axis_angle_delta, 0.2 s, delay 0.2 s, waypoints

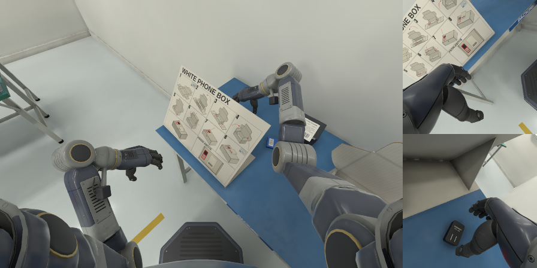R 624 -191 885, 0 0 -100, 32 95 0, 84, tips 15 -3 124, 21 96 126, 4 96 125, -12 97 122, -27 94 108. L 327 191 895, 0 0 -100, -50 86 0, 78, tips 15 0 124, 21 -93 126, 4 -93 125, -13 -94 122, -27 -95 107. Base. Head 0 55. Camera 106 0 1445, 57 0 -82, 0 -100 0

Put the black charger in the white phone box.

right position: 0.0 0.0 -4.4; gripper: 7.7; thumb: 0.0 0.5 0.1; index: 0.0 -0.2 0.0; middle: 0.0 -0.2 0.0; ring: 0.0 -0.3 0.0; little: -0.1 0.2 -0.1
left position: 0.0 0.0 0.0; rotation: 0.71 -0.09 0.70 0.9; gripper: 7.7; thumb: 0.0 0.0 0.0; index: 0.0 0.1 0.0; middle: 0.0 0.1 0.0; ring: 0.0 0.1 0.0; little: 0.0 0.0 0.1
base: 0.0 0.0 0.0
head: -0.5 -0.3
